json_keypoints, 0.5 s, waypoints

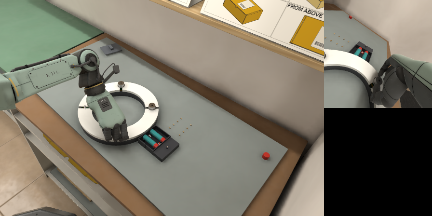R 482 -86 808, 0 0 -100, -20 -98 0, 15, tips 22 32 129, 23 81 131, 8 53 89, -13 49 79. Base. Camera 168 -549 1510, 53 45 -72, 68 -73 5
{"arm": {"points": [482.1, -86.0, 928.5, 485.1, -68.7, 808.4, 478.2, -103.4, 808.5], "thumb": [22.3, 32.2, 129.0], "index": [23.1, 80.7, 130.5], "middle": [8.3, 52.8, 88.5], "ring": [-13.2, 48.5, 78.9]}, "base": [0.0, 0.0, 0.000]}

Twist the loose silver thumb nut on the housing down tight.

{"arm": {"points": [482.1, -88.8, 927.9, 473.8, -72.6, 807.9, 490.9, -104.9, 807.9], "thumb": [21.4, 31.5, 129.0], "index": [23.1, 80.8, 130.5], "middle": [8.3, 52.9, 88.9], "ring": [-13.2, 48.4, 78.6]}, "base": [0.2, 0.0, -0.001]}
